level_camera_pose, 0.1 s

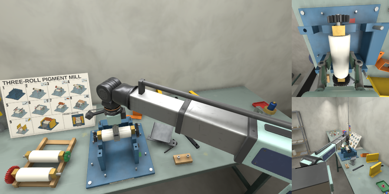R -122 521 454, 0 100 0, -22 0 97, 49. Base. Camera 648, 1 58 81, 100 -1 0
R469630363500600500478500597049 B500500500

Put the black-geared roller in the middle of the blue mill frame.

R470631363500600500478500598039
